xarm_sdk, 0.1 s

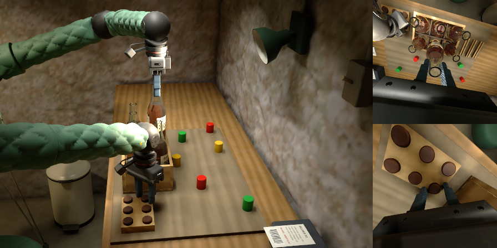R 673 -422 48, -1 0 -100, -66 75 0, 41. L 736 -239 327, 0 0 -100, 7 100 0, 28. Camera 582 -1369 756, 20 88 -43, 98 -21 3
right.set_servo_cartesian([672.9, -422.4, 48.0, 179.8, -0.3, -139.0])
right.set_gripper_position(318)
left.set_servo_cartesian([735.8, -238.6, 327.2, -180.0, 0.1, 175.7])
left.set_gripper_position(217)

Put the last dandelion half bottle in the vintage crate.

right.set_servo_cartesian([673.0, -422.4, 48.0, 179.8, -0.3, -139.0])
left.set_servo_cartesian([736.6, -239.0, 313.4, -180.0, 0.1, 175.7])
left.set_gripper_position(1)
